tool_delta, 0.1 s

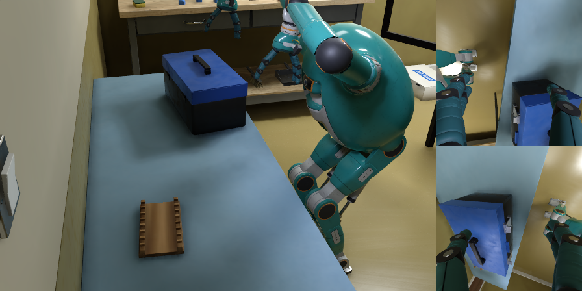R 15 548 1861, -19 93 -32, 89 30 35, 126, tips 0 -74 145, 12 73 147, -12 73 147. L 193 564 1403, -20 98 -7, -93 -21 -30, 126, tips 0 74 146, 12 -73 147, -12 -73 147. Base. Camera 788, 0 51 86, 100 0 0

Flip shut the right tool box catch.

R524515490492495501500t500500500i500500500m500500500 L500500500500500500500i500500500m500500500
